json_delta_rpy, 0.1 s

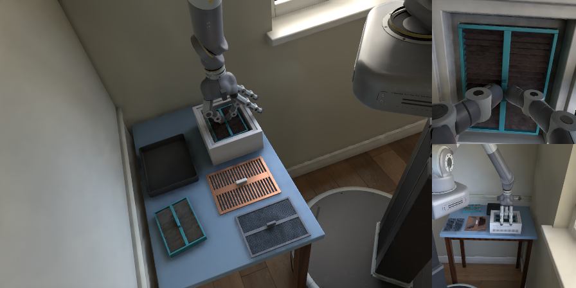R 541 0 95, 0 0 -100, -76 -65 0, 1, tips 0 -14 175, 30 125 157, 0 11 178, -30 116 165. Base. Camera 151 670 806, 38 -57 -73, -90 -39 -17

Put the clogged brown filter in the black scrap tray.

{"arm": {"position": {"x": 0.7, "y": 1.0, "z": 15.3}, "grip": 0.00}}
